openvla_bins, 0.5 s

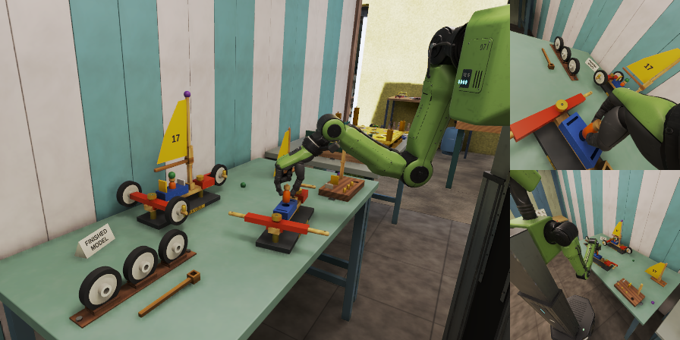R 93 63 979, -7 95 32, -100 -7 -1, 8, tips 15 31 124, 16 62 125, 6 45 63, -10 43 56. Base. Camera 493, 3 -95 -31

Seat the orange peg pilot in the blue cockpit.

128 133 129 128 128 128 0 128 128 128 128 128 128 128 128 128 128 128 128 128 128 128
